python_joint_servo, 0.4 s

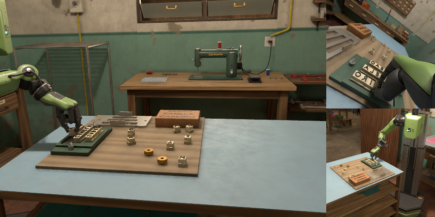R joints -30 44 137 -70 60, 353 -313 60, 13 -4 -99, 90 -40 14, 7, tips 15 31 124, 15 62 125, 7 43 71, -10 40 63. Torso joints 734. Base. Camera 431 -1369 407, 21 94 -27, 97 -23 -3
arm.servo_j([-0.525, 0.767, 2.388, -1.226, 1.040])
arm.gripper.move(0.007)
arm.move_thumb(0.015, 0.031, 0.124)
arm.move_index(0.015, 0.062, 0.125)
arm.move_middle(0.007, 0.043, 0.071)
arm.move_ring(-0.010, 0.040, 0.063)
torso.move(0.734)
base.move(0.000, 0.000, 0.000)

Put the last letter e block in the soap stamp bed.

arm.servo_j([-0.550, 0.772, 2.373, -1.178, 1.085])
arm.gripper.move(0.000)
arm.move_thumb(0.016, 0.035, 0.123)
arm.move_index(0.016, 0.058, 0.124)
